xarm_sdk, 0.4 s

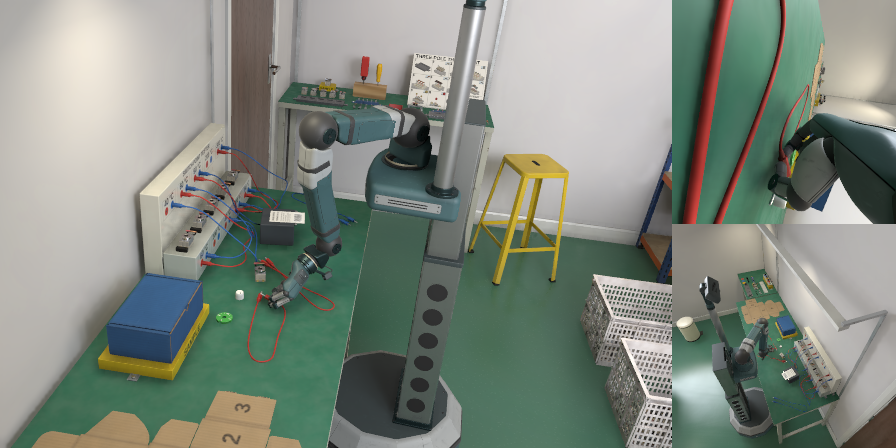R 363 343 805, 77 10 -63, -13 99 -1, 2, tips 19 34 106, 19 57 108, 6 45 63. Base. Camera -44 1718 1824, 15 -87 -47, -97 -21 8
arm.set_servo_cartesian([362.8, 342.5, 804.6, -179.4, 51.0, -172.0])
arm.set_gripper_position(16)
arm.move_thumb(18.7, 34.0, 106.0)
arm.move_index(18.6, 57.1, 107.6)
arm.move_middle(6.3, 44.6, 63.4)
base.move(0.0, 0.0, 0.0)

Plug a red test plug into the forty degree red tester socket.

arm.set_servo_cartesian([362.6, 342.9, 830.7, -179.7, 51.0, -172.3])
arm.set_gripper_position(0)
arm.move_thumb(18.6, 40.1, 103.9)
arm.move_index(19.6, 50.8, 105.7)
arm.move_middle(6.3, 44.3, 63.9)
base.move(-0.1, 0.0, 0.0)
